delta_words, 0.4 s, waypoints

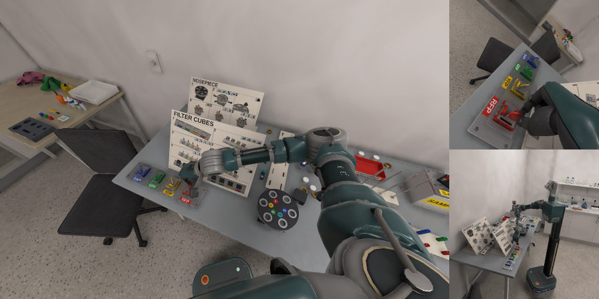R -138 596 294, 0 100 0, -93 0 37, 0, tips 15 43 125, 17 57 126, 7 45 63, -11 43 56, -22 42 51. Base. Head -14 51. Camera 679, 0 78 63, 100 0 0

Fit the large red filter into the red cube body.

R right 2 away 1 tipaway 0 open 1t501509497i501491497m500500500r500500500l501499501 B500500500
